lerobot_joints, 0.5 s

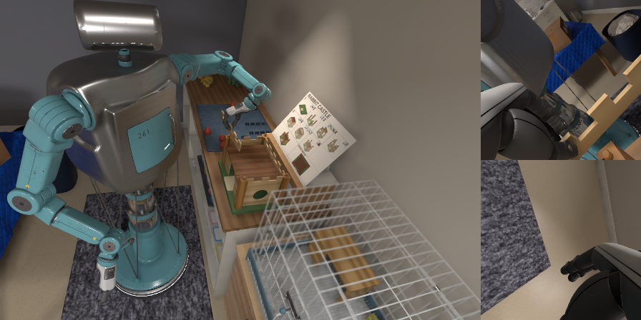R joints -22 22 -16 94 -15 -75 53, 156 -361 732, -53 -18 -83, 74 -57 -35, 96, tips 15 -12 123, 21 106 124, 4 106 125. L joints -8 83 2 113 117 -101 -112, 228 390 1090, -4 -5 -100, 72 69 -7, 0, tips 16 -40 124, 21 -55 125, 4 -54 125. Torso joints 450. Base. Camera 679 -540 1774, -28 71 -65, 86 48 15
{"right_j1.pos": -21.5, "right_j2.pos": 22.2, "right_j3.pos": -16.3, "right_j4.pos": 93.8, "right_j5.pos": -15.1, "right_j6.pos": -75.4, "right_j7.pos": 52.5, "right_grip.pos": 100, "right_thumb_x.pos": 15.1, "right_thumb_y.pos": -12.0, "right_thumb_z.pos": 123.1, "right_index_x.pos": 21.2, "right_index_y.pos": 105.6, "right_index_z.pos": 124.3, "right_middle_x.pos": 4.1, "right_middle_y.pos": 106.3, "right_middle_z.pos": 125.3, "left_j1.pos": -8.2, "left_j2.pos": 82.6, "left_j3.pos": 1.9, "left_j4.pos": 112.6, "left_j5.pos": 117.5, "left_j6.pos": -101.2, "left_j7.pos": -112.3, "left_grip.pos": 0, "left_thumb_x.pos": 16.5, "left_thumb_y.pos": -39.6, "left_thumb_z.pos": 124.4, "left_index_x.pos": 20.7, "left_index_y.pos": -55.5, "left_index_z.pos": 125.1, "left_middle_x.pos": 4.1, "left_middle_y.pos": -54.4, "left_middle_z.pos": 125.0, "t1.pos": 450.0, "forward.pos": 0.0, "left.pos": 0.0, "turn_left.pos": 0.0}

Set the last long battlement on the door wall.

{"right_j1.pos": -21.5, "right_j2.pos": 22.3, "right_j3.pos": -16.3, "right_j4.pos": 94.0, "right_j5.pos": -15.0, "right_j6.pos": -75.5, "right_j7.pos": 52.4, "right_grip.pos": 100, "right_thumb_x.pos": 15.0, "right_thumb_y.pos": -12.0, "right_thumb_z.pos": 123.1, "right_index_x.pos": 21.2, "right_index_y.pos": 105.6, "right_index_z.pos": 124.3, "right_middle_x.pos": 4.0, "right_middle_y.pos": 106.3, "right_middle_z.pos": 125.3, "left_j1.pos": 20.1, "left_j2.pos": 71.8, "left_j3.pos": -20.1, "left_j4.pos": 110.1, "left_j5.pos": 112.8, "left_j6.pos": -107.4, "left_j7.pos": -103.0, "left_grip.pos": 0, "left_thumb_x.pos": 19.3, "left_thumb_y.pos": -58.4, "left_thumb_z.pos": 117.1, "left_index_x.pos": 20.2, "left_index_y.pos": -43.7, "left_index_z.pos": 120.8, "left_middle_x.pos": 4.8, "left_middle_y.pos": -48.4, "left_middle_z.pos": 122.4, "t1.pos": 449.3, "forward.pos": 0.0, "left.pos": -0.1, "turn_left.pos": 0.0}
